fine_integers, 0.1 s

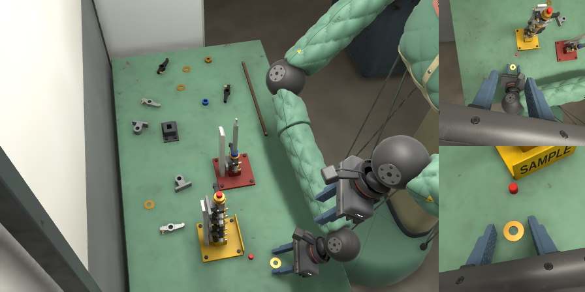R 606 318 776, 69 -19 -70, -26 -97 0, 48. L 574 371 1190, 40 -15 -90, -34 -94 0, 40. Base. Camera 856 728 1981, -12 -56 -82, -98 20 0
60607,31763,77594,27751,-3664,11742,4778,57367,37107,119039,29430,-5215,6584,3987,0,0,0

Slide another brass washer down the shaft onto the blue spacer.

60650,31773,77608,27746,-3664,11750,2378,57365,37100,119041,29420,-5210,6589,3987,0,2,2
